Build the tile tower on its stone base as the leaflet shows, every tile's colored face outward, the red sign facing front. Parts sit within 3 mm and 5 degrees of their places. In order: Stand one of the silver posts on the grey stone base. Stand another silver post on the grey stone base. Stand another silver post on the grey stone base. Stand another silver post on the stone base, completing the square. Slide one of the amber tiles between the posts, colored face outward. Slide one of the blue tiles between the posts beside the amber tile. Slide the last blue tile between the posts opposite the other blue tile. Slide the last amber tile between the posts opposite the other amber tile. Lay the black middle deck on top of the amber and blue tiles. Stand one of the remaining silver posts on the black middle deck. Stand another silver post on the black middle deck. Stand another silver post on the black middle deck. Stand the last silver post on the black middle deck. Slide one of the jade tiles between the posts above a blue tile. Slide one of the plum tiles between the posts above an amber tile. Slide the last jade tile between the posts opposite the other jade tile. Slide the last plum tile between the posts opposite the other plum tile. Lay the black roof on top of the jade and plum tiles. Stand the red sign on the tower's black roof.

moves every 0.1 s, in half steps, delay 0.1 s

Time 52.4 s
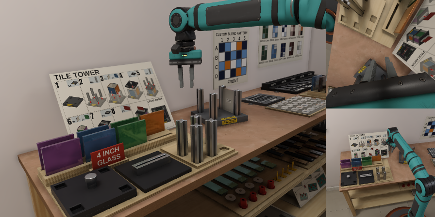C516 R517550482501600501405500530026

R381518399499548503500
R381518399498546501500
R381518399498544501500
R380518397498542501500
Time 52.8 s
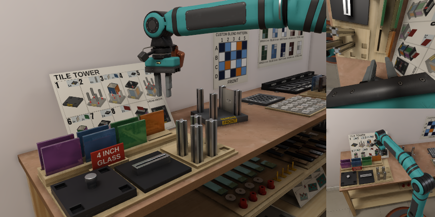C516 R499553466500600501415500553026

R380518397498540501500
R380516397498536501500
R381516399498530501500
R384518400498524501500
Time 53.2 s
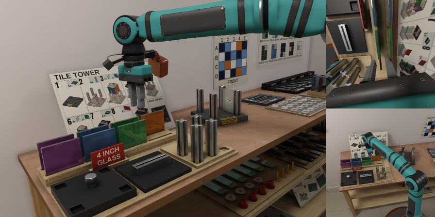C516 R475557446501600501431500573026

R391520402498520501500
R404520415
R423522432498506501500
R447520454
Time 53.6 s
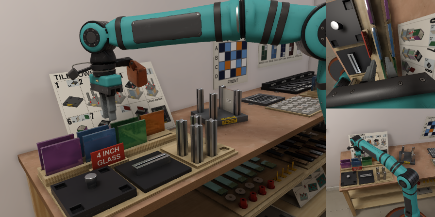C516 R457561431501600501438500579026

R469518472
R487510487
R497504495
hold
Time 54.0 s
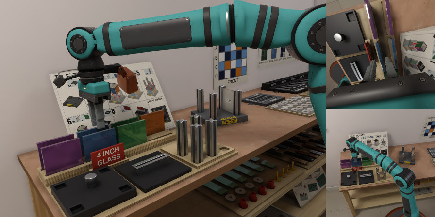C516 R453563427501600500438500579026

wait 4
R506496501
hold
hold
hold
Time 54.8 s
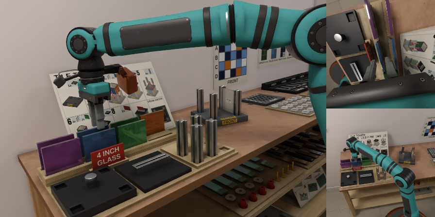C516 R453563427500600500438500579026

hold
R502508499501502502500
R502522499
R502544499
R502558499
